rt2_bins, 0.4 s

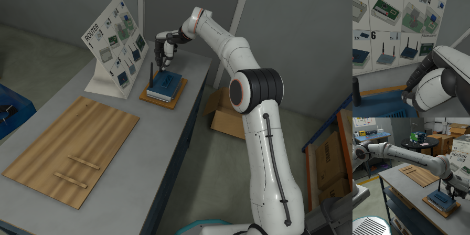R 286 -781 91, 14 7 -99, 50 -86 1, 6, tips 23 45 177, 23 82 179, 9 63 99, -14 59 89, -31 59 80. Camera 360 102 726, -14 -66 -74, -99 8 11

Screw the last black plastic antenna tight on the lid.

0 128 128 128 128 128 128 255 114 135 128 140 122 128 128 128 128 128 128 128 128 128 128
